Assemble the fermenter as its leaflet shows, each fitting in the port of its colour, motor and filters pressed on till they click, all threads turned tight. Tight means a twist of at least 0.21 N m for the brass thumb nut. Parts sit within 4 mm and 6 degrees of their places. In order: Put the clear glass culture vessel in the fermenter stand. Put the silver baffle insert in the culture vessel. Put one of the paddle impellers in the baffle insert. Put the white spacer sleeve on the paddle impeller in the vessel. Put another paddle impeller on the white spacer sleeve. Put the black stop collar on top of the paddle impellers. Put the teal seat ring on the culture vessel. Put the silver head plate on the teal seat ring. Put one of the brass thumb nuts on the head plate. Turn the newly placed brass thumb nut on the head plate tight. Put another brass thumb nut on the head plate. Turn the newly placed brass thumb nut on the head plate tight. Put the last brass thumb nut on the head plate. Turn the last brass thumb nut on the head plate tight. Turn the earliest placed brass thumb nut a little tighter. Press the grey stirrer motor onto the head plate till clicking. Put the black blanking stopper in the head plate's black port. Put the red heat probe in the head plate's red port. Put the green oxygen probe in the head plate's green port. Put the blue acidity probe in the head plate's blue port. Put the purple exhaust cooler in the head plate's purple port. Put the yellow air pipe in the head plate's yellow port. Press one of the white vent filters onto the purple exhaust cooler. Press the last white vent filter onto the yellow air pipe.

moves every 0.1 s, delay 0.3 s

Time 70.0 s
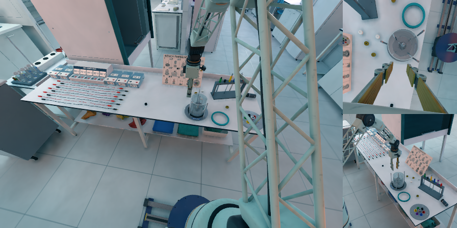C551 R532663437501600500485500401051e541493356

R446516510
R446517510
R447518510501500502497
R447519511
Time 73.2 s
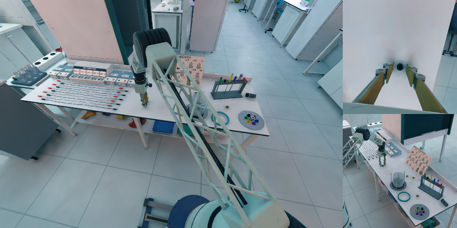C551 R439710454500600500485500401048e483553372

hold
hold
hold
hold
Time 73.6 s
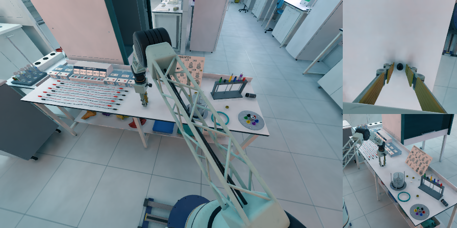C551 R439710454500600500485500401039e483553372

hold
hold
R500494500
R502486499
R509474498
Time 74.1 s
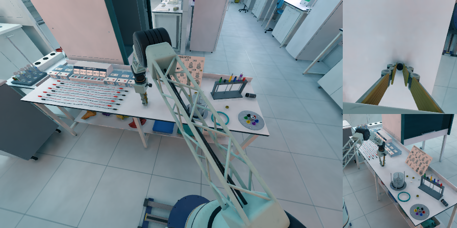C551 R439710454500600500485500401023e483553372

R518467496
R531465494
R542468492
R549472491
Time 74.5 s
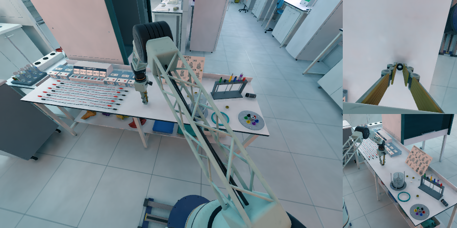C551 R442703453499600501485501401023e484548371

R551475490
R552477491
R552479491
R552479490
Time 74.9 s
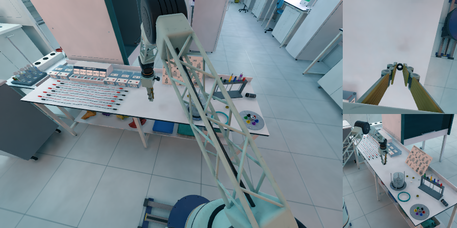C551 R459690450498600502485501401023e495530368

R553480490
R553480490
R553480490
R553479490
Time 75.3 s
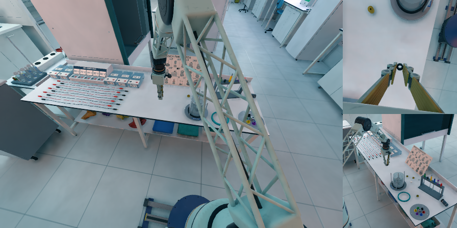C551 R480682446498600501485501401023e508516366

R552479490
R552480490
R553480490
R553479491
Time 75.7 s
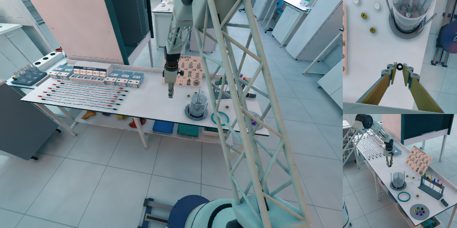C551 R502673442498600501485501401023e522505362

R553479490
R552480490
R553482490
R553484490
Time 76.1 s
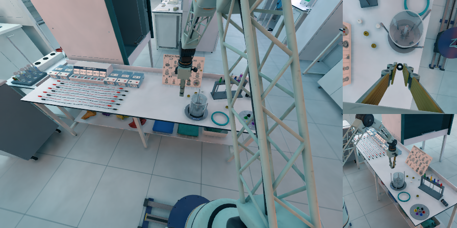C551 R523664439498600501485501401023e536496358

R551488491
R542495493
R530504495
R516511498
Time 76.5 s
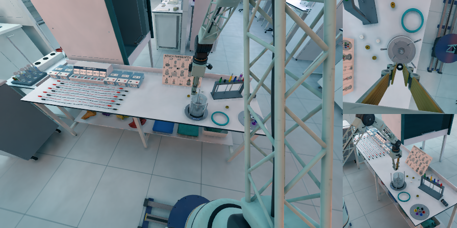C551 R545657434498600501485501401023e549488352

R506513499
R501509500
hold
R500500500
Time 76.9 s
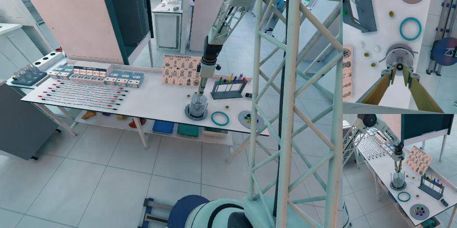C551 R556659433499600500485500401023e557487352

hold
hold
R500502501
R500504501
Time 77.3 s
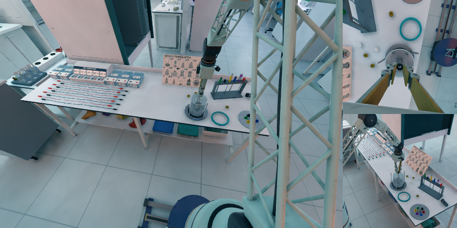C551 R556660432500600500485500401023e556488353

R500506501
R500506500
R500506500
R500506500
hold
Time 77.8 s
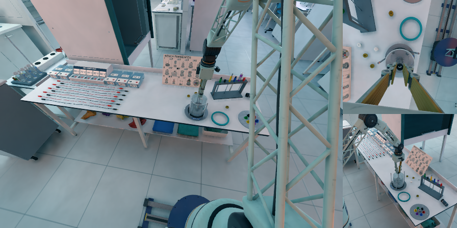C551 R556662433500600500485500401023e556490354

hold
hold
R500505500
R500513500
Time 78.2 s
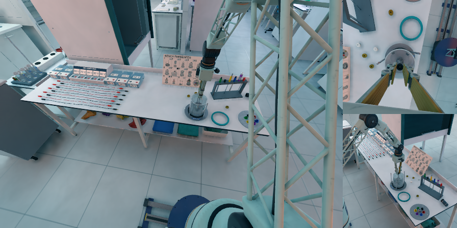C551 R556664433500600500485500401023e556491355

R500524500
R500531500
R500530500
R500524500
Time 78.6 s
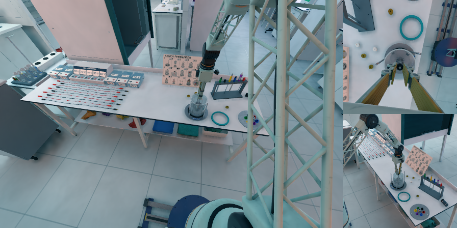C551 R556667433500600500485499401023e556492356

R500515500
R500510500
hold
hold
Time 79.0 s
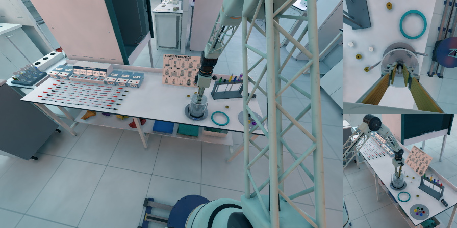C551 R556679433500600499485499401023e556499362

hold
hold
R500500500500500500510
hold
hold
